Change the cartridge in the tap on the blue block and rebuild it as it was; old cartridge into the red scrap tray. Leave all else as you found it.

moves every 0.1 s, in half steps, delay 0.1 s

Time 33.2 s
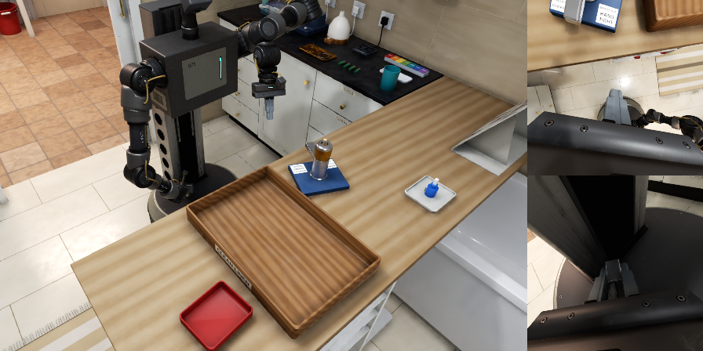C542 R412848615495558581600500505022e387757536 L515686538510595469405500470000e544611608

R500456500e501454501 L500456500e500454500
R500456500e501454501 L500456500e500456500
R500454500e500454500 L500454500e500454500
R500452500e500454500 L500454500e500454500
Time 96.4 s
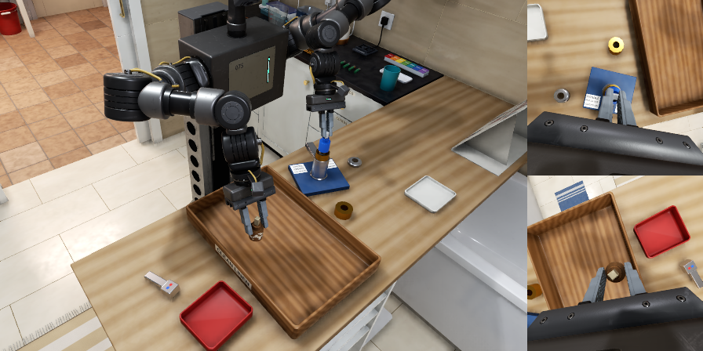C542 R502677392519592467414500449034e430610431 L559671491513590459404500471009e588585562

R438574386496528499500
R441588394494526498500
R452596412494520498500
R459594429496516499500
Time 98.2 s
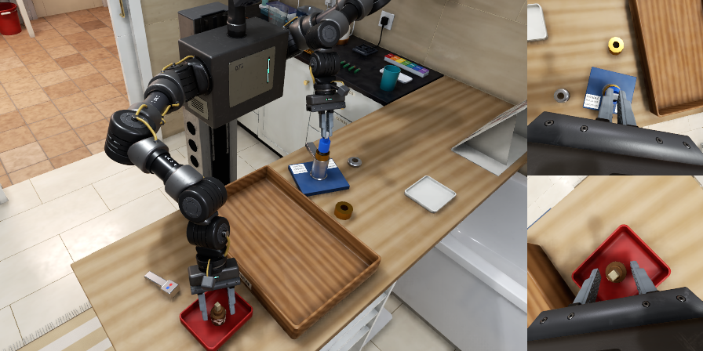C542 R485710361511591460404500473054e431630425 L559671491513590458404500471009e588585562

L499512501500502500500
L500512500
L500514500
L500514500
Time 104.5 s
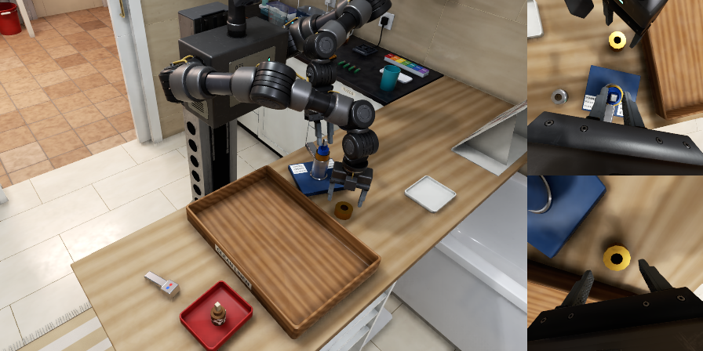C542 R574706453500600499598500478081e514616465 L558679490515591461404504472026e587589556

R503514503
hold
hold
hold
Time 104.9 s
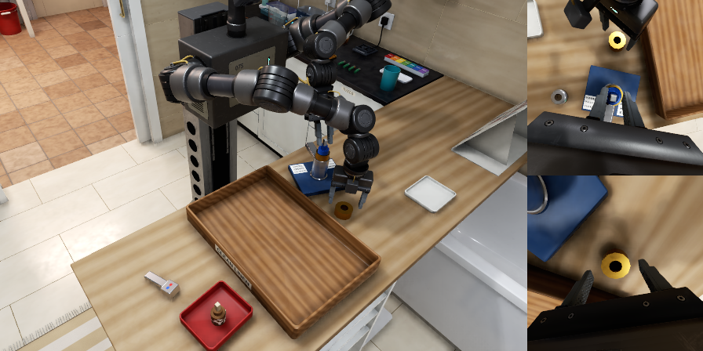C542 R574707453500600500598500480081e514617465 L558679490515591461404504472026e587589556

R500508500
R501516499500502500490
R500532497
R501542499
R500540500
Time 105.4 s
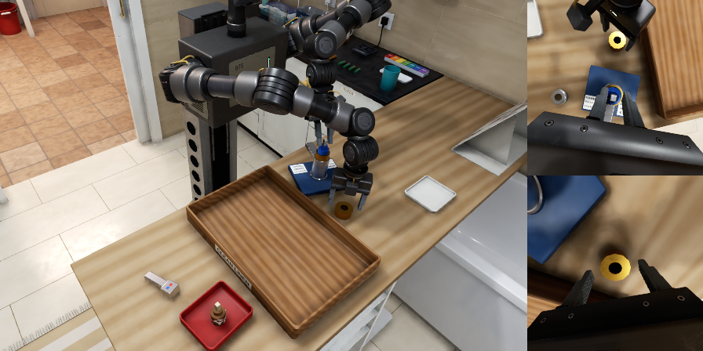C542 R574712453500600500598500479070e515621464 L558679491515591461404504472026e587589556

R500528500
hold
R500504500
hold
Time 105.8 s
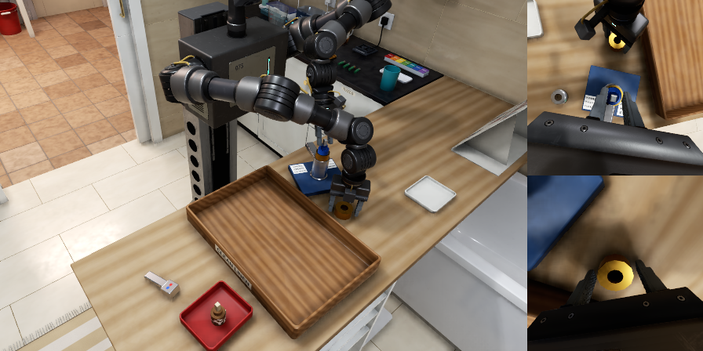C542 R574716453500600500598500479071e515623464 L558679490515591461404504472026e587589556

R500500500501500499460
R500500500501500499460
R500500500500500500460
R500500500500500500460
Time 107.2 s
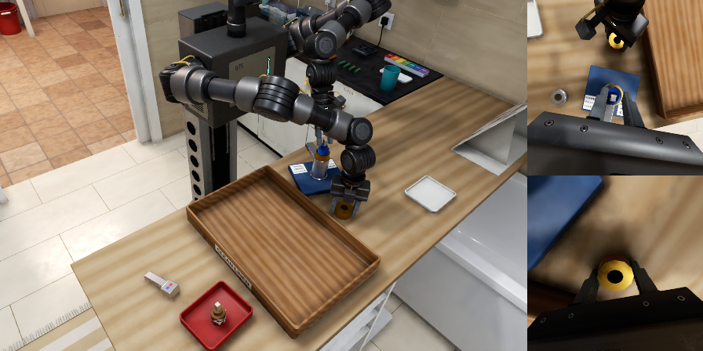C542 R574716453500600500598500479055e515623463 L558679490515591461404504472026e587589556

R500458500 L503464503499500501540
R497440503 L509452508501498501536
R495420512500494500500 L524448516501494501500
R490408526500486500500 L537456525501492501500
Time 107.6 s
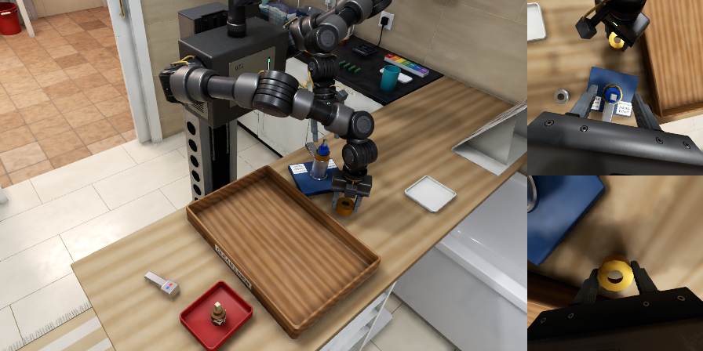C542 R574710453500600500598500479055e514619464 L559673491514591461404503472069e587586560

R484400542500476500500 L556478536500488503500
R475398561499468501500 L571506547500484503500
R468398581499456501500 L587534556500480503500e554520554
R463398598501448501500 L594554563503478503500
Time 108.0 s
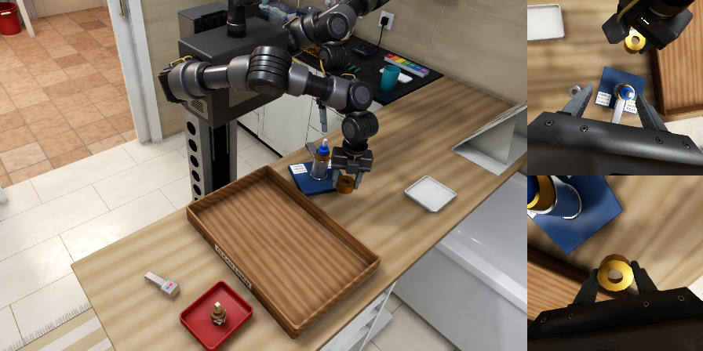C542 R570689462501600500600499497055e507599468 L571669498516591463407501463076e596586572

R458400607501444501500 L593574561503478503500
R457408606501444501500 L584586556501480501500
R463430593501450501500 L569596546500484503500
R469458574501458501500 L554596535499486501500
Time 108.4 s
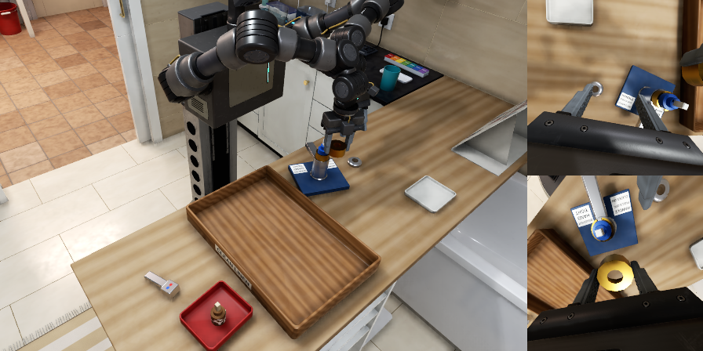C542 R563670482501600500594500533055e498583475 L588683510519592466413500450076e608597579

R479494554501470501500 L537594525500490500500e535560497
R484520536501480501500 L524588516e523554486
R491530519501488501500 L510572506
R496524507 L503558500
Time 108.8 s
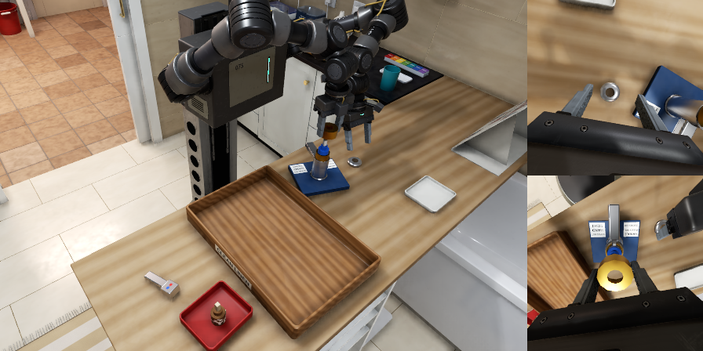C542 R558669492500600500586500550055e497582476 L595701514521592467416499445076e614608578

R500512503 L500540500
L497524500
L497510500
hold
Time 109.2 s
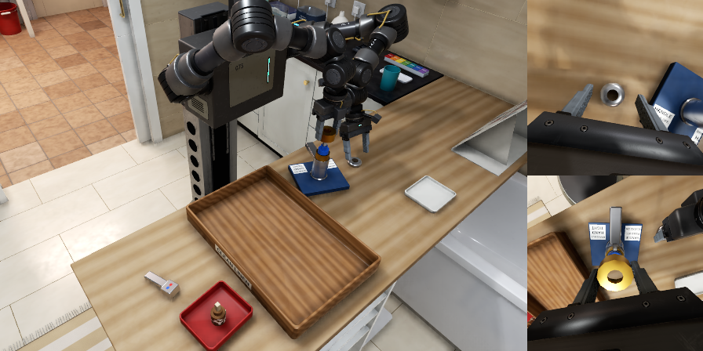C542 R558672492500600501586500552055e498583476 L595708515521592467416500445076e615612576

L500500500
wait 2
R500506500 L501506501
R500514497 L503514500500498500490
R500526497 L504526501
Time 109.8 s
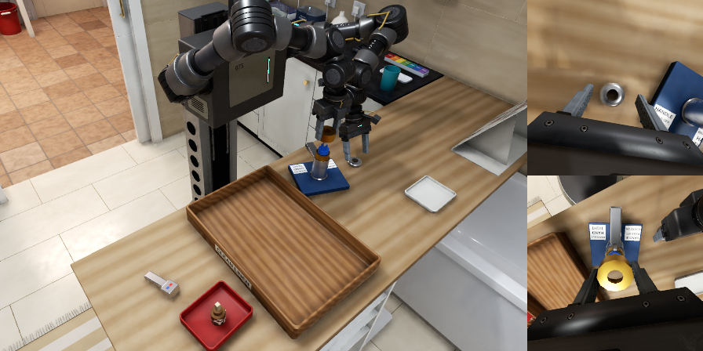C542 R558672492500600501586500552055e498583476 L595709515521592467416500445076e616614576

R500538497 L503534500
R501544499 L501530501
R500544500 L500522500500500500460
R500534500499500499500 L499510501501500499460
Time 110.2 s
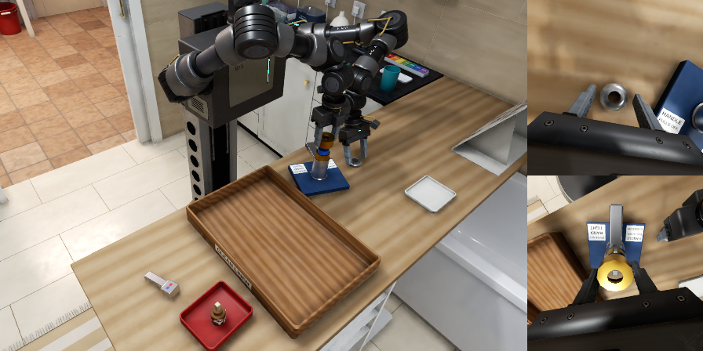C542 R559680492500600501586500552055e501588473 L596715515521592468417499445059e617618574

R499522501 L500504500501500499460
R500514500 L500502500500500500490
R500512500 L500502500500500500490
R500512500 L500502500500500500490
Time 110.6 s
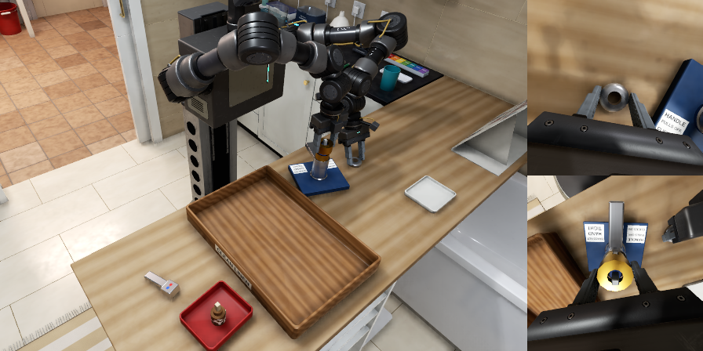C542 R558684492500600500586500552055e502590472 L596715515521592468417500445049e617618574

R500512500
R500512500
R500510500
hold
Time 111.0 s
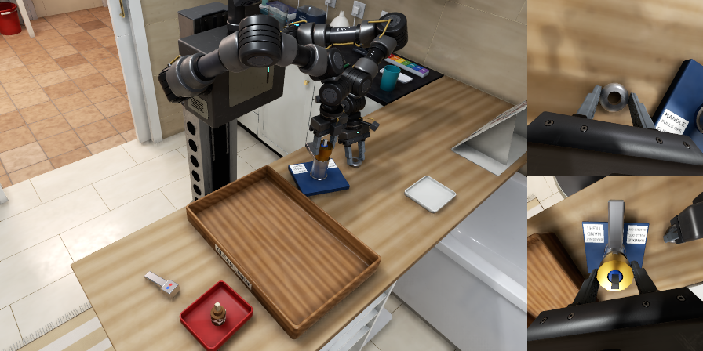C542 R558686492500600500586500552055e503590472 L596715515522592468417500445049e617618574

R500510500500508500500
R501504499500542500490
R500504500501580499490
R500504500501608499490
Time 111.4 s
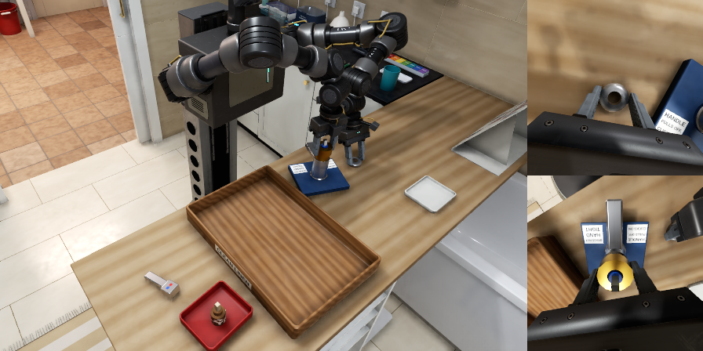C542 R558687492500600500593500537054e503592471 L596715515521592468417500445049e617618574

R500504500501622499500
R500504500501628499500
R500504500501628499500
R501504499501630499500
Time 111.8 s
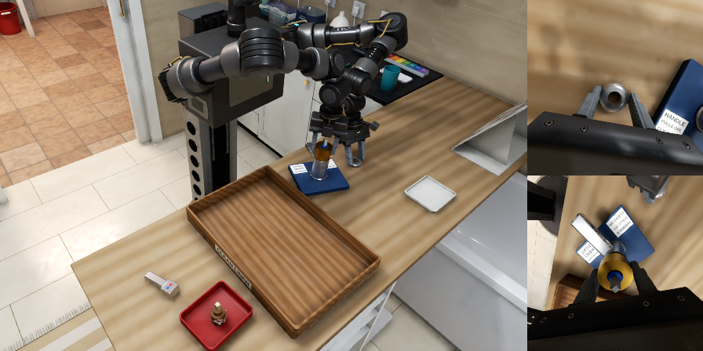C542 R558687492500600500591500459054e504597467 L596715515521592468417500445049e617618574

R501504499501628499500
R501504499500630500500e503522487
R501504499500628500500e500504497
R501504499500630500500
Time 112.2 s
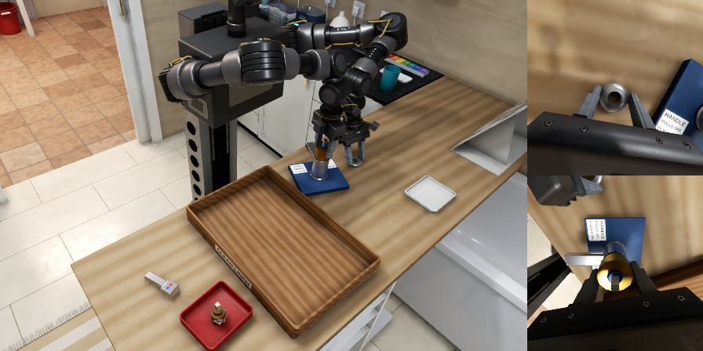C542 R558687492500600500539500408054e505601465 L596715515521592468417500445049e617618574

R501504499500630500500e499500499
R501504499500630500500e500502497 L500502500
R501504499500628500500e497494503
R501504499500628500500
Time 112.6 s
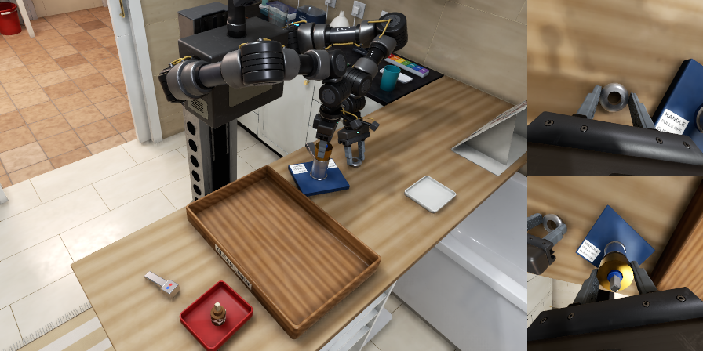C542 R558687492500600500446500416054e505601465 L595715515522592468417500444049e617618574

R501504499500630500500e500500500
R501504499500630500500e500500500
R501504499500628500500e501502499
R501504499500628500500e501502499
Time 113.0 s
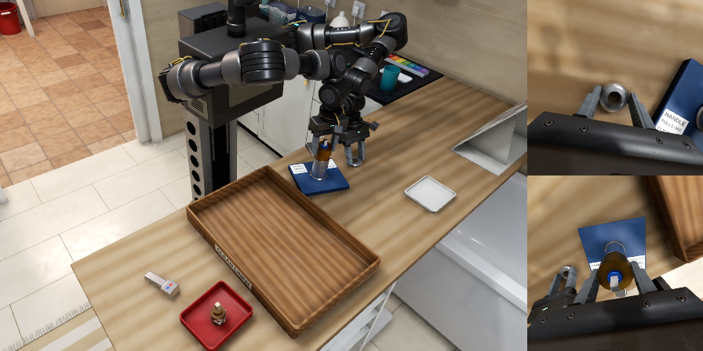C542 R558687492500600500403500475054e505600465 L595715515522592468417500445049e617618574

R501504499500628500500
R501504499500628500500e500500500
R501504499500630500500e500502500
R501504499500628500500e500498503
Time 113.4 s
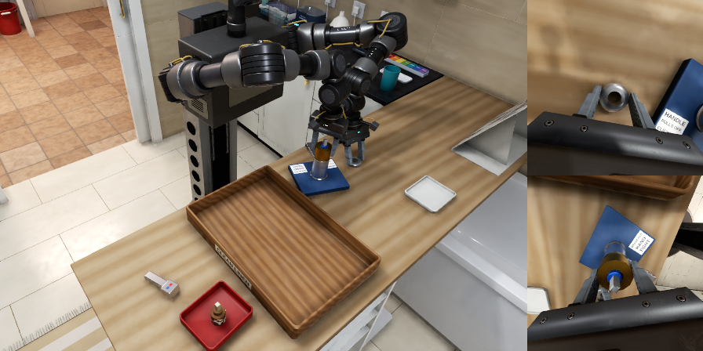C542 R558687492500600500424500565054e505601464 L595715515521592468417500445049e617618574

R501504499500628500500e501504499
R500504500500624500500
R500504500500608500500e501508496
R500504500500570500500
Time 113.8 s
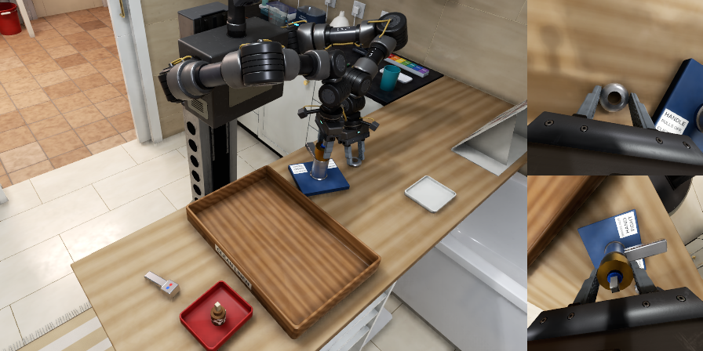C542 R558687492500600500497500600054e505602464 L595715515521592468417500445049e617618574

R500504500500532500500
hold
hold
hold
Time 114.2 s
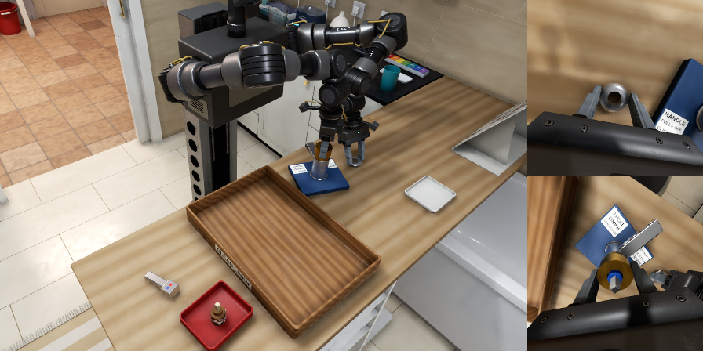C542 R558687492500600500519500598054e505602464 L595715515521592468417500445049e617618574

R500500500
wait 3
R500500500500500500513 L501494499
R500500500500492500500 L500482500
R500502500500458500500 L500462506
R500504500500418500500 L498442517500498500500
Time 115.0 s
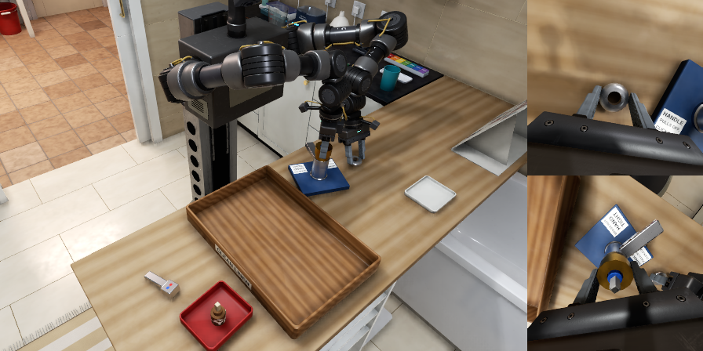C542 R558687492500600500510500600067e505602464 L595712515522592468417500445049e616616575

R500502500500386500500e495480512 L498422536501496501500
R500500500500374500500 L497410551501492501500
R500498500500368500500 L497402564501490501500
R499500501500366500500e494472519 L497400567501490501500e479420581
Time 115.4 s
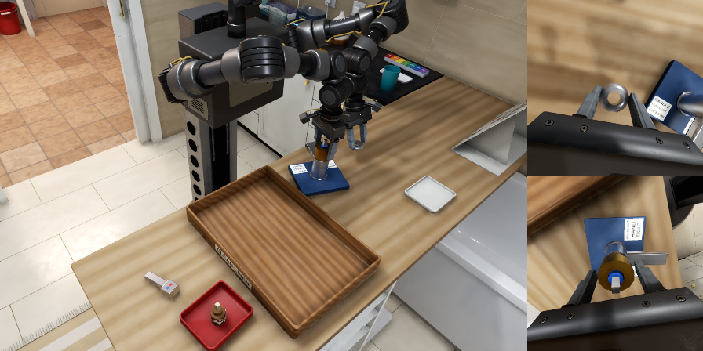C542 R558688492500600500435500576067e504598466 L595696524522592469419500441049e614603586

R500500500500366500500 L499400555504492501500e473424578
R500500500500368500500 L498400538e470432570
R500500500500368500500 L498404520e471444560
R500500500501368499500 L499410507500498500500e472452547
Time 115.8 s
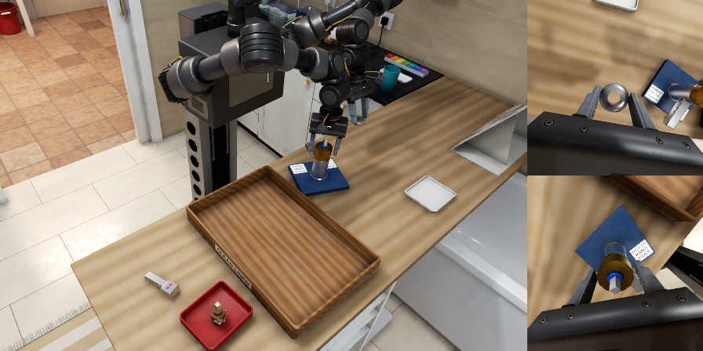C542 R558688492500600500400500497067e504592471 L594676532523593471421500438049e609590600

R499500499500366500500 L500428500e476464533
R500500497499366499500 L500446500
R500500500499366499500 L500472500
R500500500500368500500e496478526 L500488500
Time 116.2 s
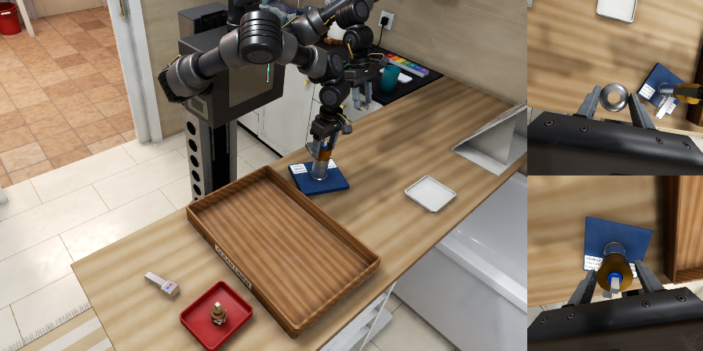C542 R558688492500600500440500420067e503588475 L594665533523593471422500438049e605584605

R500500500500368500500
R500500500500368500500e499490513
R500500500500366500500e500500497 L500500500
R500500500500366500500
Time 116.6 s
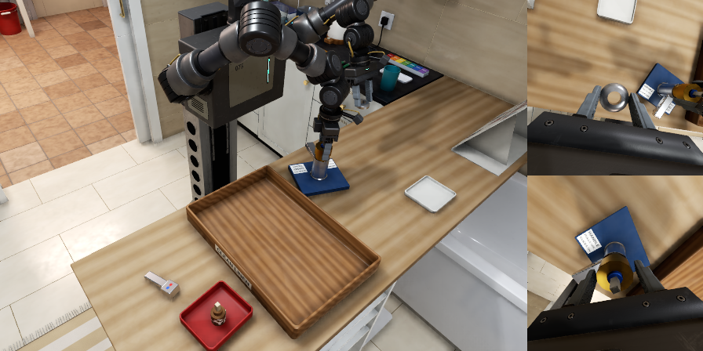C542 R558688492500600500525500403067e503586478 L594665532523593471422500438049e605584605

R501500499500366500500e500502497
R500500500500366500500
R500500500500368500500e498502496
R500500500500368500500e500502497
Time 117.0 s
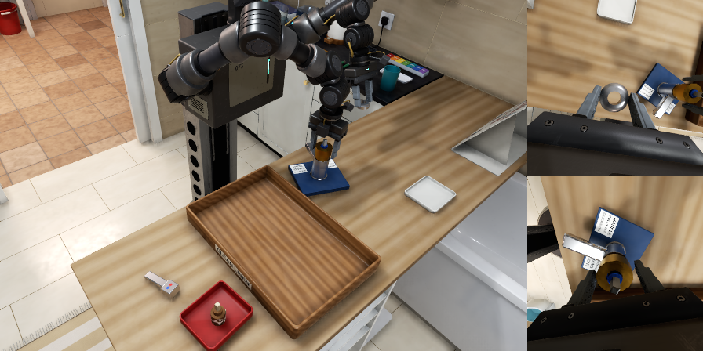C542 R558688492500600500591500460067e503585479 L594665532523593471422500438049e605584605

R500500500500376500500
R500500500500388500460
R500498500500428500460
R499500501500468500460
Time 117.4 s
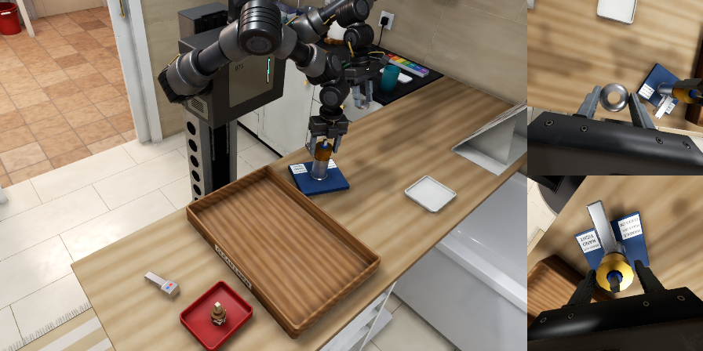C542 R558688492500600500595500530063e502584480 L594665532523593471422500438049e605584605

R500500500500494500460
R500500500500500500490
R500500500500502500490
R500500500500508500490
R500500500500540500500
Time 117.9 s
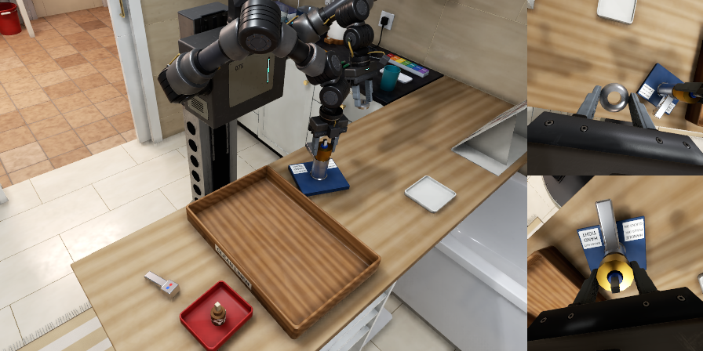C542 R558688492500600500595500532054e502584480 L594665532523593471422500438049e605584605

R500500500500576500500
R500500500500604500500
R500500500500618500500
R500500500500624500500 L500500500
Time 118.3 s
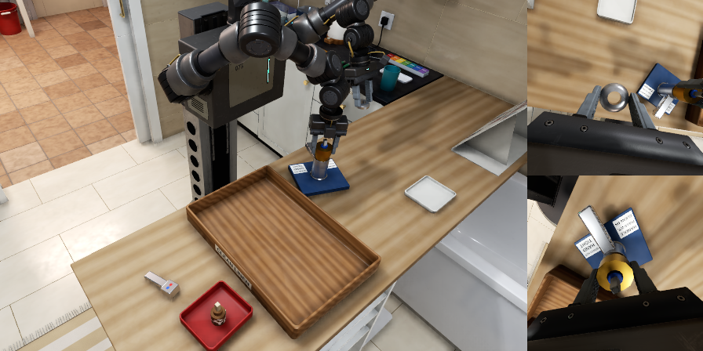C542 R558688492500600500598500481054e503587476 L594665532523593471422500438049e605584605

R500500500500624500500
R500500500500624500500
R500500500500624500500
R501500499500622500500
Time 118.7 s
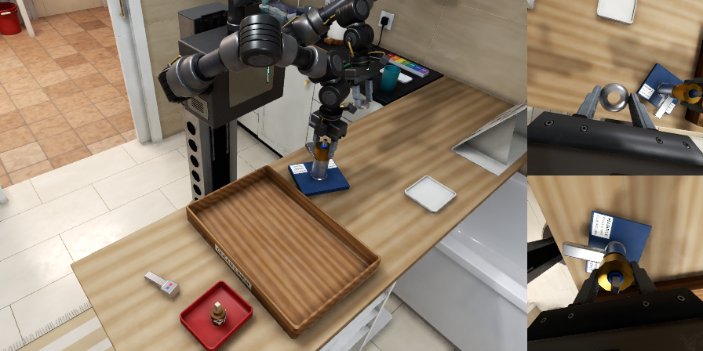C542 R558688492500600500551500414054e503592471 L595665532523593471422500438049e605584605

R501500499500624500500
R501500499500624500500e503522481
R501500499500626500500
R501500499500624500500
